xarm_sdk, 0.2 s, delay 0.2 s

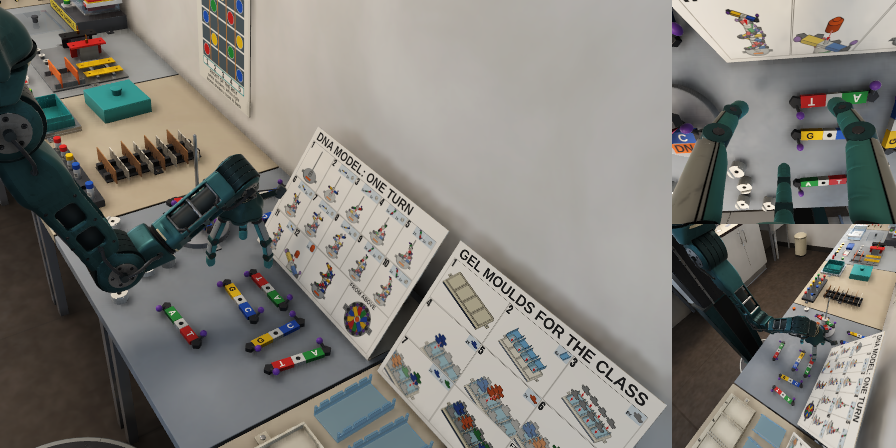R 486 57 70, 0 -1 -100, -53 -85 0, 112, tips 0 -58 161, 58 34 159, -59 34 159. Base. Camera -36 -939 1016, 48 63 -61, 83 -56 8
arm.set_servo_cartesian([485.6, 57.1, 70.0, 179.8, -0.3, -32.0])
arm.set_gripper_position(646)
arm.move_thumb(0.0, -57.7, 161.0)
arm.move_index(58.1, 33.6, 159.0)
arm.move_middle(-59.3, 34.3, 158.6)
base.move(0.0, 0.0, 0.0)

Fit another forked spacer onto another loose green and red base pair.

arm.set_gripper_position(850)
arm.move_thumb(0.0, -82.0, 152.5)
arm.move_index(72.9, 42.1, 152.6)
arm.move_middle(-71.6, 41.9, 152.6)
base.move(0.2, 0.0, 0.0)
